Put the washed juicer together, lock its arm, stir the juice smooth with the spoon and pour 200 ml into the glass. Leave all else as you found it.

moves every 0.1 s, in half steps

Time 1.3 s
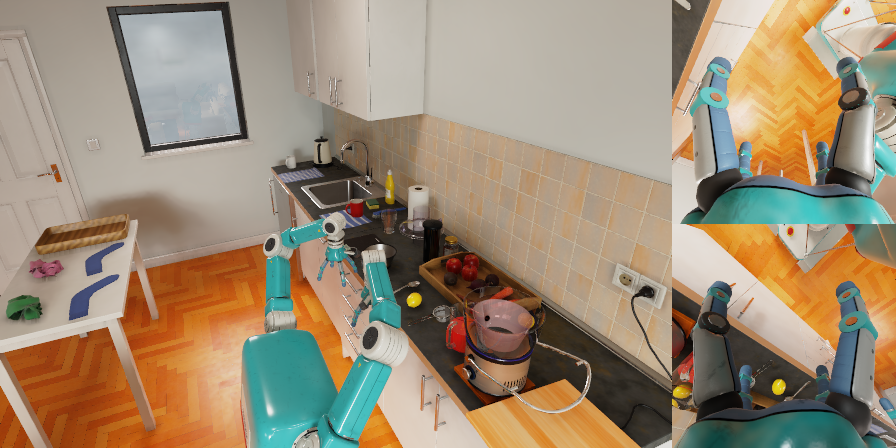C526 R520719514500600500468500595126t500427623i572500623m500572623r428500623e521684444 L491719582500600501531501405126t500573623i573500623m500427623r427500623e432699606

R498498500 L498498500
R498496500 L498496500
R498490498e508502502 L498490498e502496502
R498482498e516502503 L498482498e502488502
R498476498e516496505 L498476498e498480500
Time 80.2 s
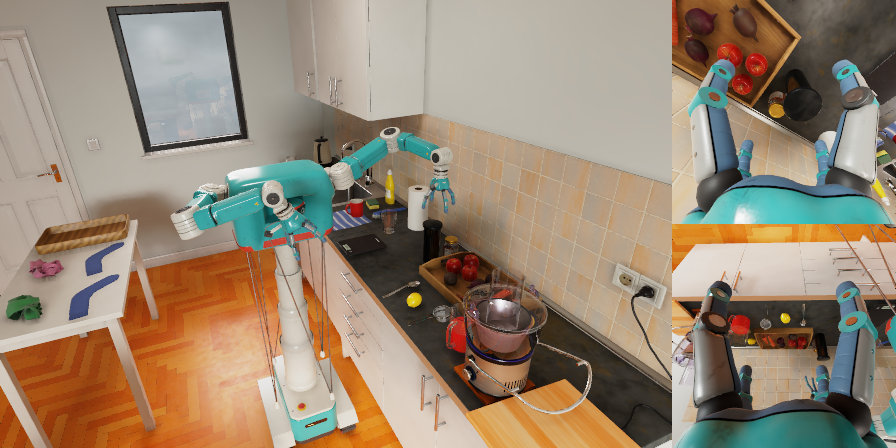C526 R466667558541590515535469588126t500427623i572500623m500572623r428500623e375639547 L601685662500600500402499478124t500569623i569500623m500431623r431500623e558624718

B463500500
B471500500
B479500500
B488500500
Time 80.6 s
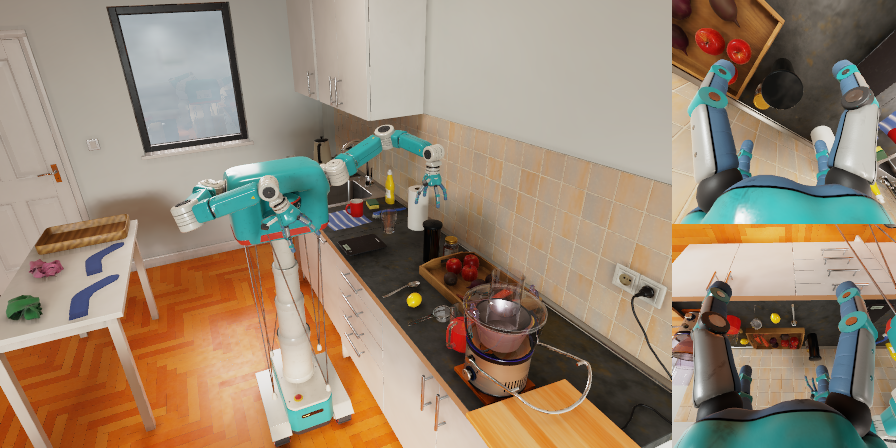C526 R462667571541590515535469588126t500427623i572500623m500572623r428500623e370639560 L597685675500600500402499478124t500569623i569500623m500431623r431500623e553624730

hold
hold
hold
hold
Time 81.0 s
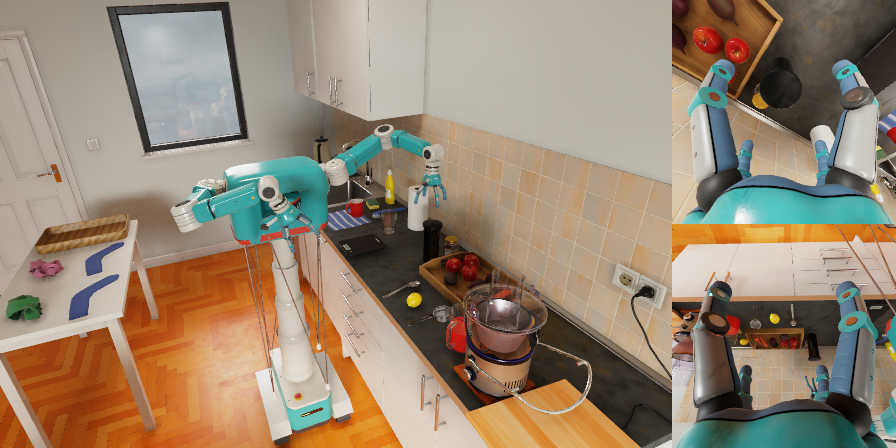C526 R462667571541590515535469588126t500427623i572500623m500572623r428500623e370639561 L596685675499600500402499478124t500569623i569500623m500431623r431500623e553624731

hold
hold
hold
hold
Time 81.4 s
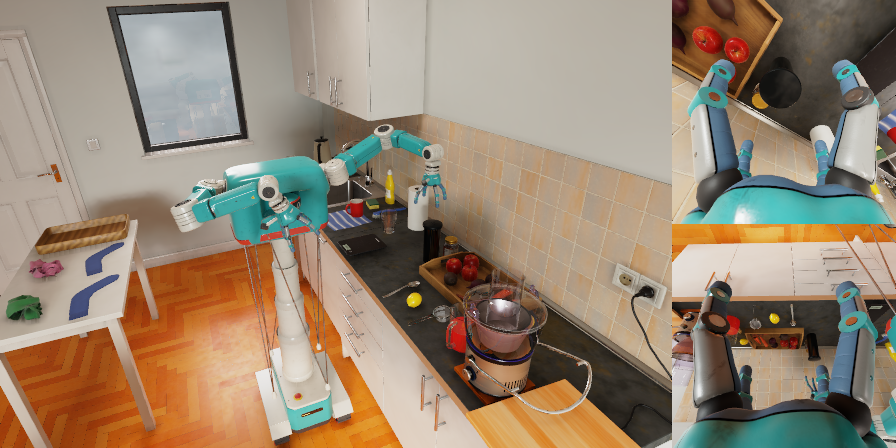C526 R462667571541590515535469588126t500427623i572500623m500572623r428500623e370639561 L596685675499600500402499478124t500569623i569500623m500431623r431500623e553624731

hold
hold
L502514506t500496500i496500500m500504500r504500500
L508536508
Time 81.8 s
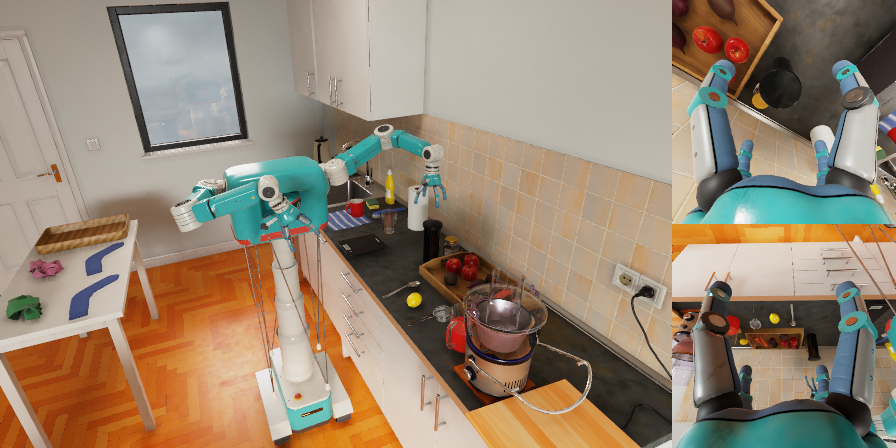C526 R461667571541590515535469588126t500427623i572500623m500572623r428500623e370639561 L597686675499600500402499478122t500568623i568500624m500432623r432500623e553624731

L515560511i498500500m500501500r502500500
L519578517500500498500t500493501i489500502m500511502r512500502
L519582517t500499500i499500500m500501500r501500500
L515578513t500494502i489500502m500512502r512500502
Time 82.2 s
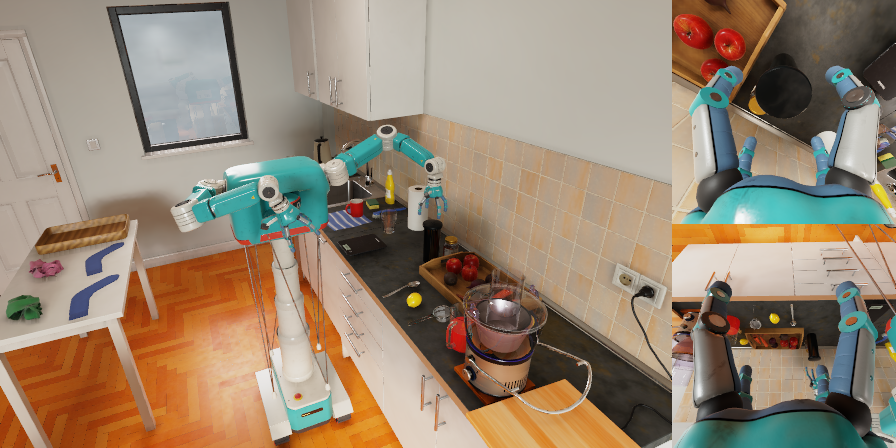C526 R462667571541590515535469588126t500427623i572500623m500572623r428500623e370639561 L600702678500600500402500478109t500562624i561500625m500439625r440500624e555625728

L508570508t500503499i504500498m500496498r496500498
L504560504m500495499r495500499
L500544502i506500498
L498528502
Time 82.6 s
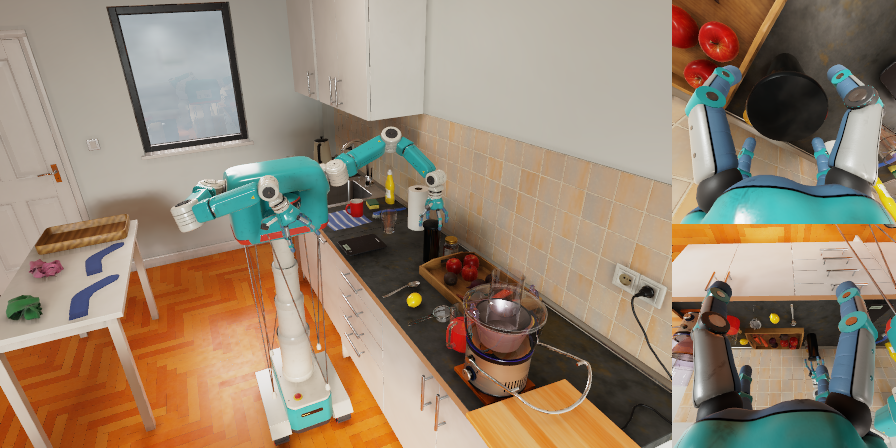C526 R462667571541590515535469588126t500427623i572500623m500572623r428500623e370639561 L601716679500600500402500478114t500564623i564500623m500436624r436500624e558626724

L498512502
hold
hold
Lt500494500i496500500m500503499r503500499
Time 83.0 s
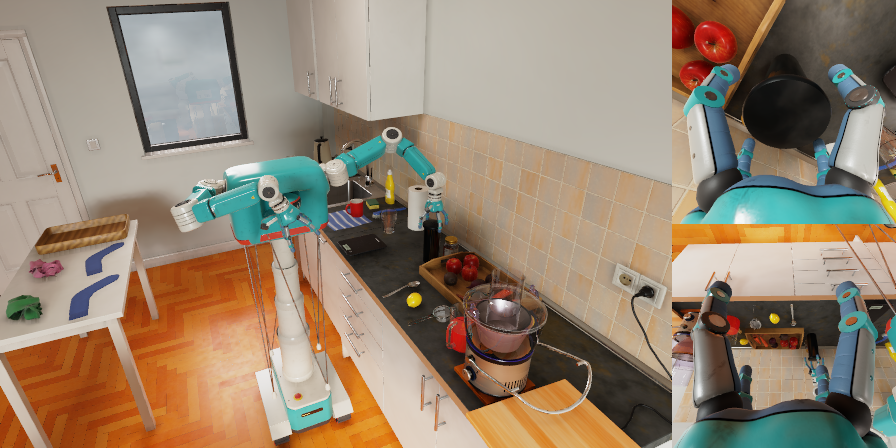C526 R462667571541590515535469588126t500427623i572500623m500572623r428500623e370639561 L601718679500600500402500478115t500564623i564500623m500435624r435500624e559627723

Lt500486500i488500500m500511499r511500499
Li488500500m500511500r511500500
Li488500500m500512500r512500500
Lt500497500i488500500m500512500r513500500
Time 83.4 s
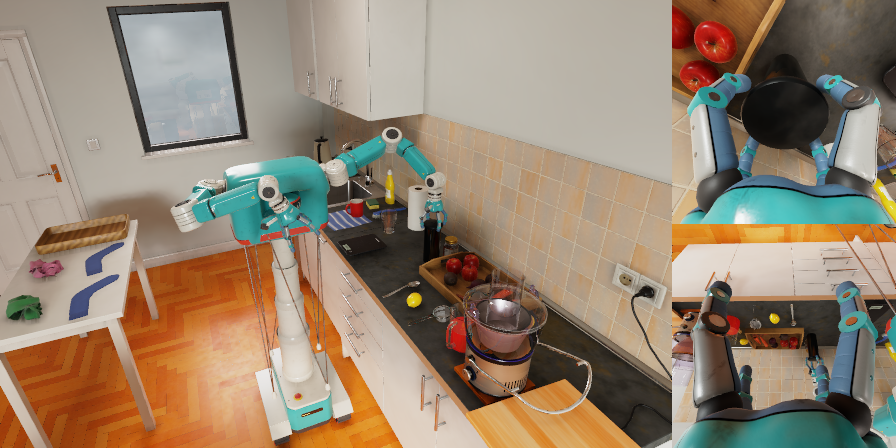C526 R462667571541590515535469588126t500427623i572500623m500572623r428500623e370639561 L601717679500600500402500478089t500551623i551500623m500448623r448500623e559626723

Lt500497500i489500500m500512500r512500500
Lt500503500i494500500m500505500r506500500
Lt500492500i479500497m500519498r521500498
Lt500480499i465500492m500533493r535500493
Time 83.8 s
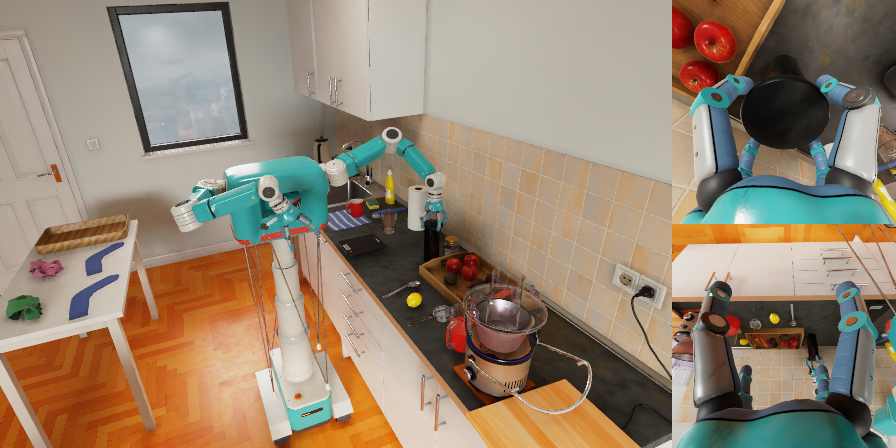C526 R462667571541590515535469588126t500427623i572500623m500572623r428500623e370639561 L601718679500600500402500478085t500551623i548500623m500452623r451500623e559626723

Lt500477497i460500488m500539489r540500489
Li461500489
Lm500537490r539500489
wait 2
L500478502
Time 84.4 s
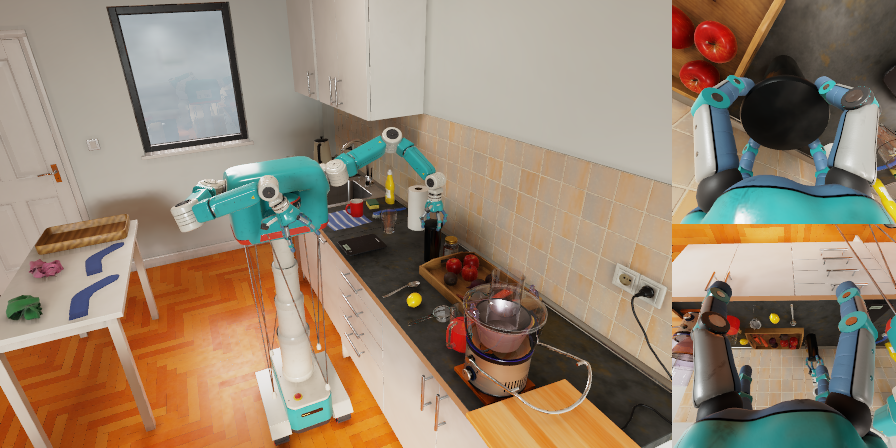C526 R462667571541590515535469588126t500427623i572500623m500572623r428500623e370639561 L601717679500600500402500478083t500550623i548500623m500453623r451500623e559627723

L498456500
L494430494e483496525
L489410489500502500500e482496527
L482404475500506500500e487496519
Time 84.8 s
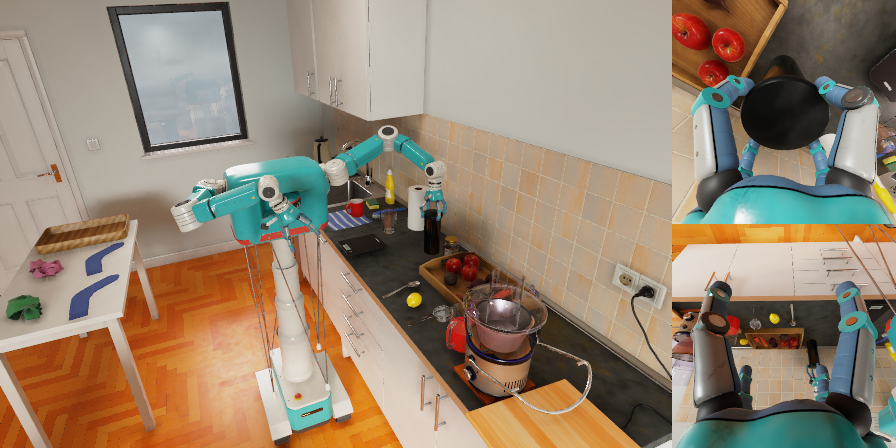C526 R462667571541590515535469588126t500427623i572500623m500572623r428500623e370639561 L600701677500600500402500479083t500550623i548500623m500453623r451500623e555625728

L476406461500508500500e494498506
L471408452500510502500
L467408450500510502500
L465408448500510500500
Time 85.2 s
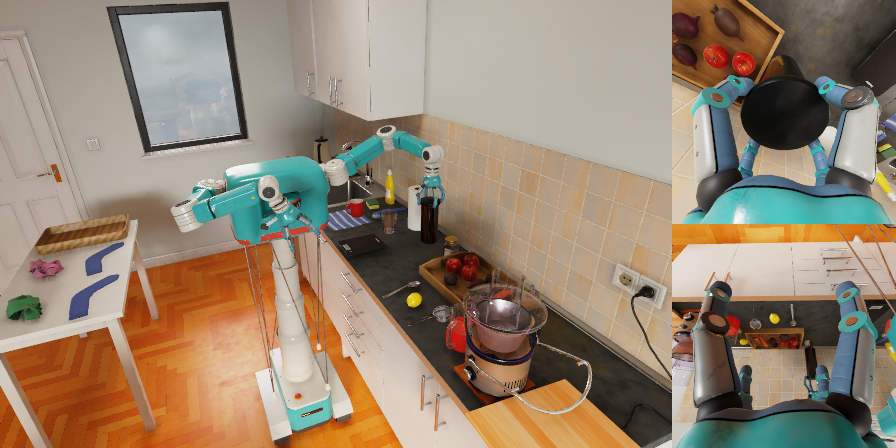C526 R462667571541590515535469588126t500427623i572500623m500572623r428500623e370639561 L594682666500600500401500486083t500550623i548500623m500453623r451500623e555625727

L465410448500510500500
L467410448500510502500
L467410446500510502500
L467412446500512500500
